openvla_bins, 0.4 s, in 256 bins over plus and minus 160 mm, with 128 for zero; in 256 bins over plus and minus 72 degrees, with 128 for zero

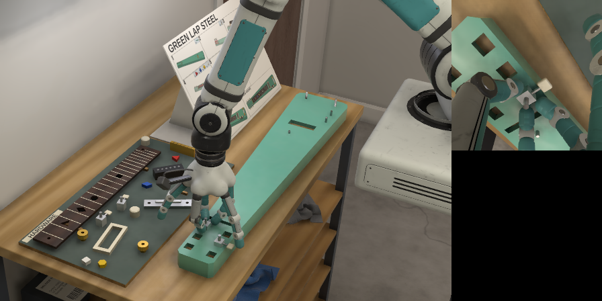R -39 145 1478, -6 85 52, 45 -44 77, 21, tips 0 -20 147, 89 -29 145, 11 15 146, -11 15 147, -89 -29 145. Base. Camera 976, 4 -84 -54

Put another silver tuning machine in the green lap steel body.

128 109 125 128 122 124 41 128 128 128 144 122 117 128 129 128 127 129 128 112 123 118 128 128 128
